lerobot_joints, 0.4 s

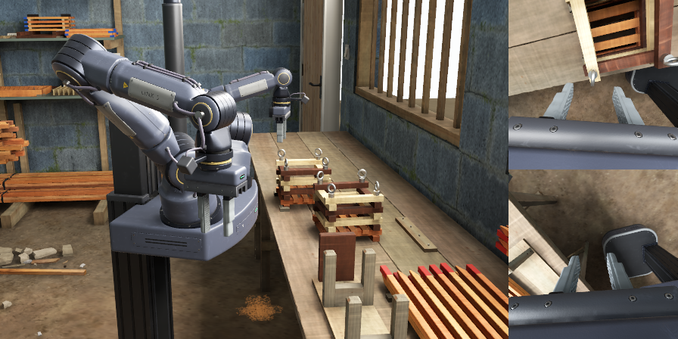R joints -42 -28 -65 113 -45 76 87, 240 -465 283, 0 0 -100, -99 16 0, 38. L joints 129 69 120 102 -81 106 -21, 136 588 232, 0 0 -100, 3 -100 0, 55. Torso joints 567. Base. Camera 569 -1402 670, -25 93 -27, 97 26 -1
{"right_j1.pos": -42.1, "right_j2.pos": -27.9, "right_j3.pos": -65.3, "right_j4.pos": 112.7, "right_j5.pos": -45.3, "right_j6.pos": 75.6, "right_j7.pos": 87.3, "right_grip.pos": 34, "left_j1.pos": 129.3, "left_j2.pos": 69.0, "left_j3.pos": 120.4, "left_j4.pos": 101.7, "left_j5.pos": -81.2, "left_j6.pos": 106.3, "left_j7.pos": -20.8, "left_grip.pos": 50, "t1.pos": 566.8, "forward.pos": 0.0, "left.pos": 0.0, "turn_left.pos": 0.0}

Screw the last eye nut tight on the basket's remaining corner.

{"right_j1.pos": -42.1, "right_j2.pos": -27.9, "right_j3.pos": -65.3, "right_j4.pos": 112.6, "right_j5.pos": -45.2, "right_j6.pos": 75.7, "right_j7.pos": 87.3, "right_grip.pos": 34, "left_j1.pos": 129.4, "left_j2.pos": 62.2, "left_j3.pos": 126.4, "left_j4.pos": 96.1, "left_j5.pos": -74.9, "left_j6.pos": 111.7, "left_j7.pos": -21.7, "left_grip.pos": 54, "t1.pos": 567.0, "forward.pos": -0.1, "left.pos": 0.1, "turn_left.pos": 0.0}
